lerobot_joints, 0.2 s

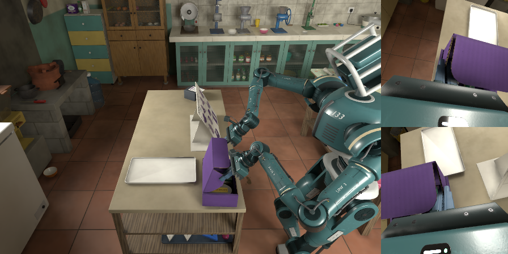R joints 95 33 -113 109 41 -66 94, 547 -118 174, 68 -1 -74, -1 -100 1, 2. L joints 56 31 -66 109 25 -86 66, 548 106 176, 68 0 -74, 0 -100 0, 2. Torso joints 422. Base. Camera 649 920 980, 3 -83 -55, -100 -3 -1
{"right_j1.pos": 95.0, "right_j2.pos": 33.1, "right_j3.pos": -113.1, "right_j4.pos": 109.4, "right_j5.pos": 41.2, "right_j6.pos": -66.3, "right_j7.pos": 94.2, "right_grip.pos": 2, "left_j1.pos": 56.1, "left_j2.pos": 30.9, "left_j3.pos": -66.1, "left_j4.pos": 108.6, "left_j5.pos": 24.5, "left_j6.pos": -85.8, "left_j7.pos": 65.6, "left_grip.pos": 2, "t1.pos": 422.4, "forward.pos": 0.0, "left.pos": 0.0, "turn_left.pos": 0.0}

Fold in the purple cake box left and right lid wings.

{"right_j1.pos": 88.1, "right_j2.pos": 32.6, "right_j3.pos": -118.0, "right_j4.pos": 115.8, "right_j5.pos": 15.6, "right_j6.pos": -75.1, "right_j7.pos": 109.0, "right_grip.pos": 0, "left_j1.pos": 48.4, "left_j2.pos": 34.4, "left_j3.pos": -72.7, "left_j4.pos": 115.2, "left_j5.pos": 1.9, "left_j6.pos": -80.2, "left_j7.pos": 75.0, "left_grip.pos": 0, "t1.pos": 423.4, "forward.pos": 0.1, "left.pos": 0.0, "turn_left.pos": 0.0}
